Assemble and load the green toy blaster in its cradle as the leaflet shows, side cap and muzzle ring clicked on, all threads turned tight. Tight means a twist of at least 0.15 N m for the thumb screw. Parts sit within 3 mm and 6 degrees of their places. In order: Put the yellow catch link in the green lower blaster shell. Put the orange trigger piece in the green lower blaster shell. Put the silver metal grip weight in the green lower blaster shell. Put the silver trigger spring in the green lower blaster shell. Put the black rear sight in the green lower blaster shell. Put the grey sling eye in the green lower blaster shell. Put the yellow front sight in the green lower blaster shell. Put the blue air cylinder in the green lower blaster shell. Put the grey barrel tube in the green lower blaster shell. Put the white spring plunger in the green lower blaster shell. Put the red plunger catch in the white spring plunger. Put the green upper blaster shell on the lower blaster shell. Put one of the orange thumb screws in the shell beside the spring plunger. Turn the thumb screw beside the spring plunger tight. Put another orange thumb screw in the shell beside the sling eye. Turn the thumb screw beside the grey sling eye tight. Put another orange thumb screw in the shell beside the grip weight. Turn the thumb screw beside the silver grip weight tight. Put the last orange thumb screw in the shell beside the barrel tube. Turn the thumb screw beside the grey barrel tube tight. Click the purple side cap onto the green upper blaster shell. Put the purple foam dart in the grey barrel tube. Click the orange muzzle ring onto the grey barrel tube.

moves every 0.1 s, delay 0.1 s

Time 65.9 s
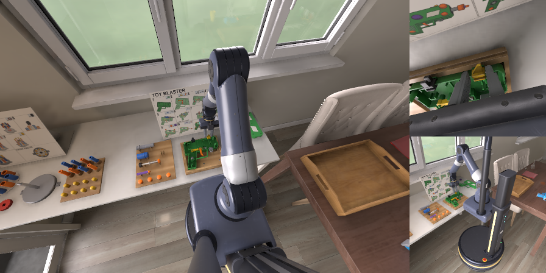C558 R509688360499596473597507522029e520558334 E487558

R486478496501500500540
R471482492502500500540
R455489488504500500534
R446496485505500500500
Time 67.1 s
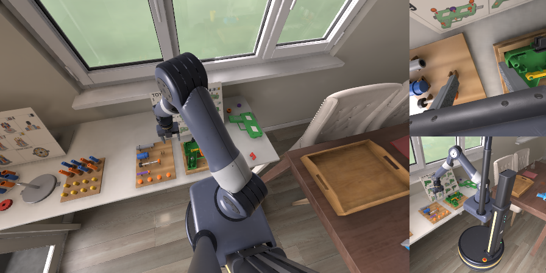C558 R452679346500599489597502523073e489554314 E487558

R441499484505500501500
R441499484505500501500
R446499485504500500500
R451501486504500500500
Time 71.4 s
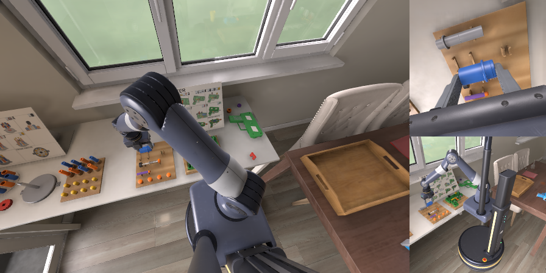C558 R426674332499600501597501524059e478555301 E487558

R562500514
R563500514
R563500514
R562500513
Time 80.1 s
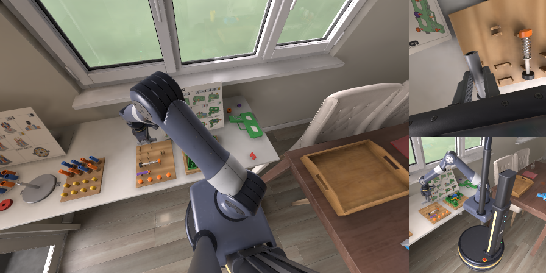C558 R427676346500600501524501403021e477561308 E487558

R567500505
R564500505
R565500505
R566499506500500499500
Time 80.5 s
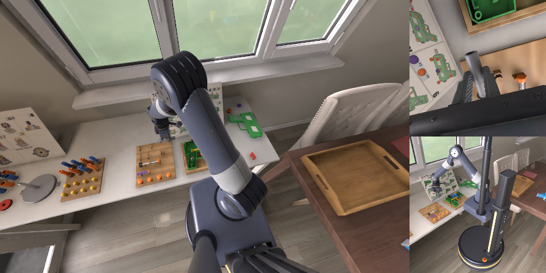C558 R455676348499600500524500403021e491551310 E487558

R566499506
R566500506
R566500505
R566500505500500499500
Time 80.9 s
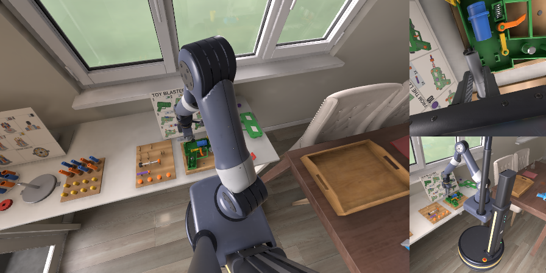C558 R483676351499600500524500403021e505545313 E487558

R565500506
R566499507
R562500505
R552507504
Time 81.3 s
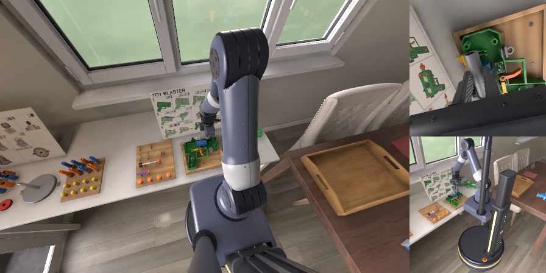C558 R511676353499600499524500403021e520542315 E487558

R537513504
R519516502
R506516501
R500510500500500499500
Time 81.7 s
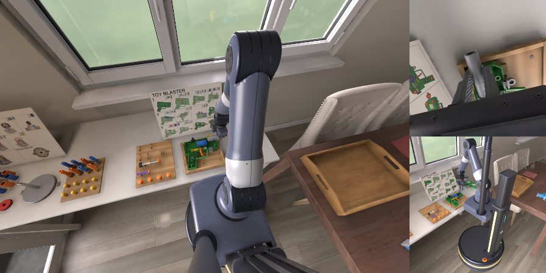C558 R524681354500600499524499403021e528544320 E487558

R500503500
hold
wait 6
R498505499500500501500
R496510499500501502500
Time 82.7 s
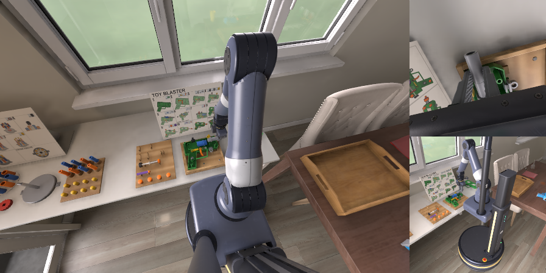C558 R524683354500600499524499403021e528547323 E487558

R497511500
R499508500
R500507500
R500506499
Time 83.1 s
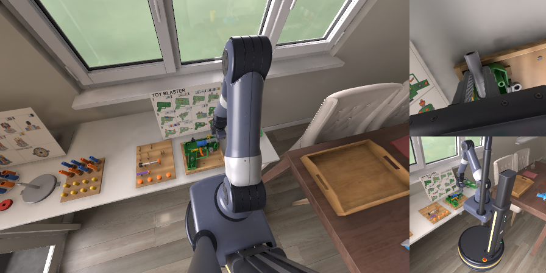C558 R523687354499600499523500403021e527549326 E487558

hold
hold
hold
hold
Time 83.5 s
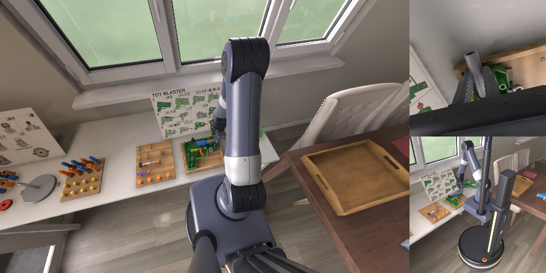C558 R523689354499600499523500403021e527550327 E487558

R501500499500500500510
R501500499500500500507
hold
R500500500
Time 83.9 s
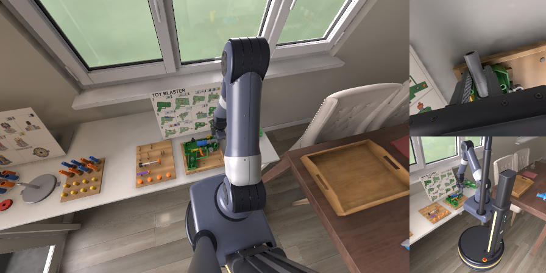C558 R523689354499600499523499403028e527550327 E487558

hold
hold
R500491500
R498481499500500500503
R488477494
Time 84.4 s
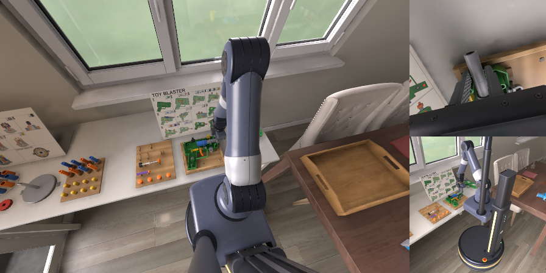C558 R523688354499600499523499403028e527549326 E487558

R474480489
R455489481
R498500499500500500500 B500500500
R497500500500499500500 B500500500
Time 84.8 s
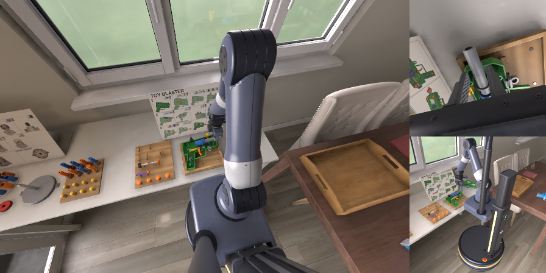C558 R518679353502600502521501402032e523543318 E487558

hold
hold
hold
hold
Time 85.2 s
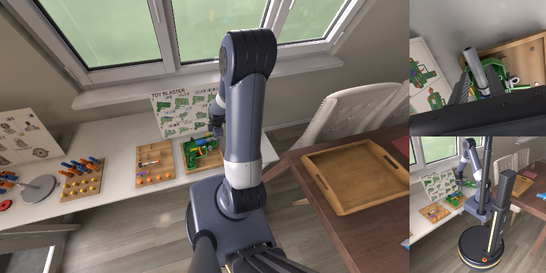C558 R520678354504600502520502402031e524543317 E487558

R497501498499499502500
R499501498
hold
R500500499
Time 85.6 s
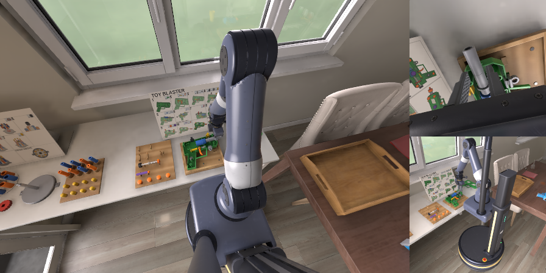C558 R520678354503600502521501402031e525543317 E487558

hold
R500500500
R501501500
R501502500
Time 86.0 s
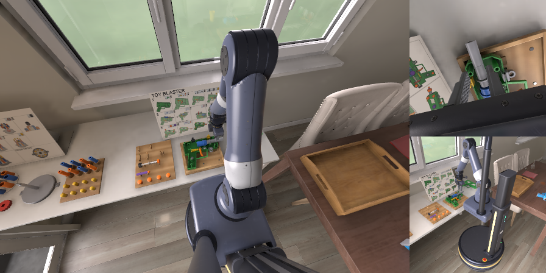C558 R520678354502600501521501402031e525543317 E487558

R500503499
R500503499
R501503500
R501503500
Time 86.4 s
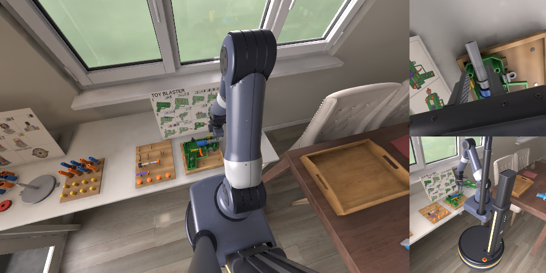C558 R520680353502600501521501402031e525544319 E487558

R501503500
R501503499
R502503500
R502503500
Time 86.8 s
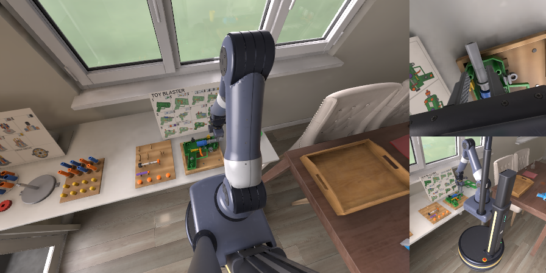C558 R520681354502600501521501402031e525545320 E487558

R501503500
hold
hold
R501499499
